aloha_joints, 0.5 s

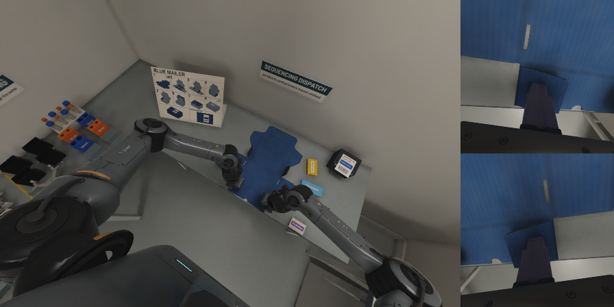R joints 54 29 -95 94 -59 -28 -35, 364 -83 834, 0 14 -99, 0 -99 -14, 0. L joints 54 30 -95 94 -59 -28 -35, 364 93 833, 0 -14 -99, 0 -99 14, 0. Torso joints 558. Base. Camera 209 30 1666, 33 20 -92, 53 -85 0
[0.937, 0.531, -1.658, 1.643, -1.037, -0.486, -0.614, 0.00, 0.942, 0.508, -1.664, 1.635, -1.037, -0.491, -0.605, 0.00, 0.558, 0.000, 0.000, 0.000]

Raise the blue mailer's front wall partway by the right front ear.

[0.993, 0.624, -1.633, 1.759, -1.185, -0.503, -0.477, 0.00, 0.992, 0.603, -1.660, 1.765, -1.152, -0.544, -0.523, 0.00, 0.558, 0.000, 0.000, 0.000]
